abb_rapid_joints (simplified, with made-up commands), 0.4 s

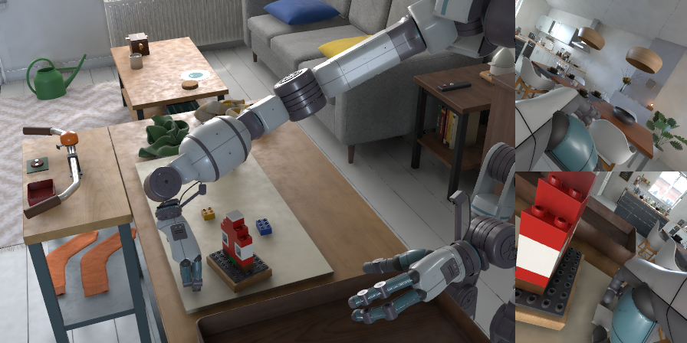R joints 69 35 -56 39 101 -68 -82, 824 -381 12, 0 0 -100, 36 93 0, 27, tips 24 26 133, 25 91 135, 8 55 93. L joints 28 25 -17 114 12 -41 83, 762 120 287, 57 -72 -39, -82 -53 -22, 119, tips 21 14 152, 30 -130 154, 6 -130 154. Torso joints 546. Base. Camera 1413 649 1030, -53 -67 -52, -77 64 -4
T_ROB_R: MoveAbsJ [68.6,34.5,-55.7,38.7,100.5,-67.8,-82.0], v10, fine, tool0;
T_ROB_R: g_MoveTo 26.5;
T_ROB_R: Set_thumb [23.8,25.8,133.4];
T_ROB_R: Set_index [24.9,90.9,134.8];
T_ROB_R: Set_middle [8.3,54.6,93.3];
T_ROB_L: MoveAbsJ [27.9,24.7,-17.4,113.6,12.0,-40.9,83.3], v10, fine, tool0;
T_ROB_L: g_MoveTo 119.0;
T_ROB_L: Set_thumb [21.4,13.5,151.9];
T_ROB_L: Set_index [29.9,-129.6,153.6];
T_ROB_L: Set_middle [5.8,-130.1,154.5];
Set_torso [545.6];
Set_base [0.0,0.0,0.0];

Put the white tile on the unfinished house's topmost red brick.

T_ROB_R: MoveAbsJ [68.5,34.4,-55.7,38.5,100.5,-67.7,-82.2], v10, fine, tool0;
T_ROB_R: g_MoveTo 20.3;
T_ROB_R: Set_thumb [23.8,30.8,133.4];
T_ROB_R: Set_index [24.9,86.8,135.5];
T_ROB_R: Set_middle [8.5,54.5,92.6];
T_ROB_L: Set_thumb [21.3,13.5,151.9];
